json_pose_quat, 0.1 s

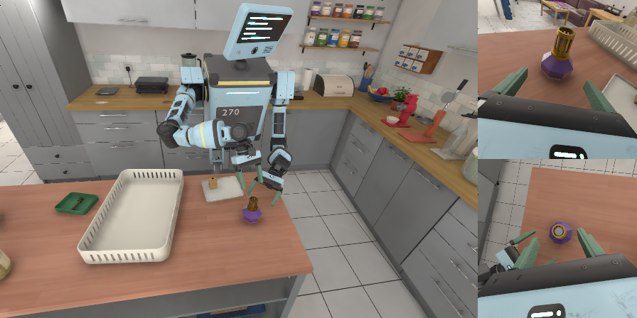R 585 -73 181, 48 15 -87, 30 -95 0, 74. L 552 -8 56, 63 -68 -37, -73 -68 0, 110. Base. Camera 1198 -322 744, -79 24 -57, 25 97 6
{"right": {"position": [0.585, -0.073, 0.181], "rotation": [0.040, -0.954, -0.148, -0.256], "gripper": 0.074}, "left": {"position": [0.552, -0.008, 0.056], "rotation": [0.225, 0.759, -0.331, 0.513], "gripper": 0.110}, "base": [0.000, 0.000, 0.000]}

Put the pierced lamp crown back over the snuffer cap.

{"done": true}
